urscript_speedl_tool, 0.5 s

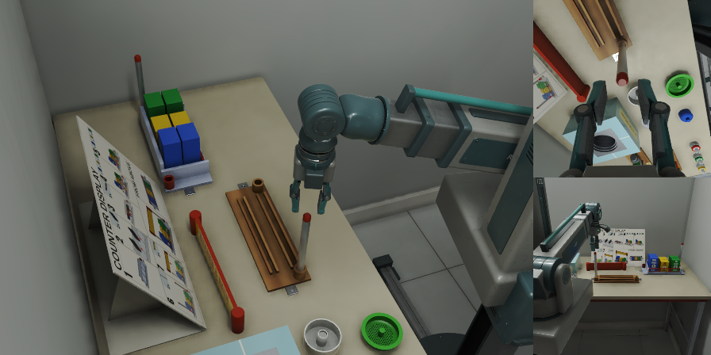R 115 875 791, 0 100 1, 100 0 -6, 36. Base. Camera 1963, 3 71 70, 100 -4 0

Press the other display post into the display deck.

speedl(in_tool([-0.002, -0.001, 0.055, 0.00, -0.02, 0.00]), a=5)
rq_move(160)
set_base([0.000, 0.000, 0.000])
